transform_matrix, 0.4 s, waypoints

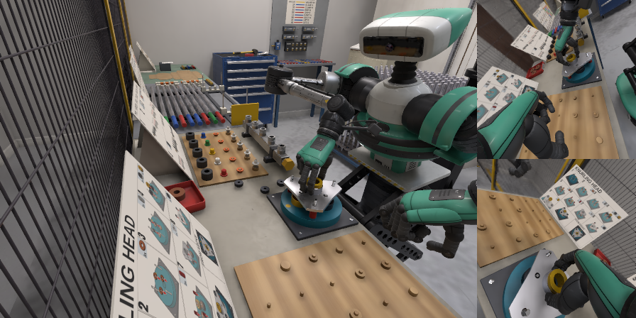R 417 114 80, 0 0 -100, 90 43 0, 39, tips 15 19 124, 24 73 125, 7 74 125, -10 43 55, -22 42 51. L 417 391 143, -1 0 -100, -49 87 1, 24, tips 17 -20 107, 17 -74 108, 7 -43 74, -10 -40 66, -21 -39 59. Base. Camera 807 591 480, -29 -83 -48, -95 32 1
right matrix: -0.426 0.905 0.003 0.417 0.905 0.426 0.005 0.114 0.003 0.005 -1.000 0.080; gripper: 0.039; thumb: 0.015 0.019 0.124; index: 0.024 0.073 0.125; middle: 0.007 0.074 0.125; ring: -0.010 0.043 0.055; little: -0.022 0.042 0.051
left matrix: -0.869 -0.495 -0.009 0.417 -0.495 0.869 0.002 0.391 0.007 0.006 -1.000 0.143; gripper: 0.024; thumb: 0.017 -0.020 0.107; index: 0.017 -0.074 0.108; middle: 0.007 -0.043 0.074; ring: -0.010 -0.040 0.066; little: -0.021 -0.039 0.059
base: 0.000 0.000 0.000

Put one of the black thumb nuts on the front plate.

right matrix: -0.426 0.905 0.002 0.417 0.905 0.426 0.005 0.114 0.004 0.004 -1.000 0.079; gripper: 0.047; thumb: 0.015 0.014 0.124; index: 0.024 0.078 0.125; middle: 0.007 0.078 0.125; ring: -0.010 0.044 0.055
left matrix: -0.869 -0.495 -0.008 0.417 -0.495 0.869 0.002 0.391 0.006 0.006 -1.000 0.143; gripper: 0.023; thumb: 0.016 -0.020 0.107; ring: -0.010 -0.040 0.065
